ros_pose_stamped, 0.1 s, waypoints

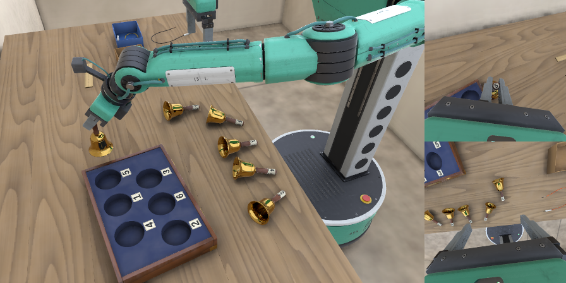R 607 37 1065, 0 0 -100, 0 -100 0, 110. L 914 141 961, 53 -35 -77, -55 -83 0, 13. Camera 885 829 1509, -27 -67 -70, -93 36 1
right_pose: {position: {x: 0.6067, y: 0.0370, z: 1.0645}, orientation: {x: 1.000, y: 0.000, z: -0.001, w: 0.001}}
right_gripper: {position: 0.1100}
left_pose: {position: {x: 0.9141, y: 0.1412, z: 0.9610}, orientation: {x: 0.901, y: -0.270, z: 0.323, w: 0.099}}
left_gripper: {position: 0.0132}

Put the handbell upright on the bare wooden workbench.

right_pose: {position: {x: 0.6063, y: 0.0368, z: 1.0643}, orientation: {x: 1.000, y: 0.000, z: -0.001, w: 0.001}}
left_pose: {position: {x: 0.9108, y: 0.0790, z: 0.9252}, orientation: {x: 0.902, y: -0.269, z: 0.324, w: 0.098}}
left_gripper: {position: 0.0008}
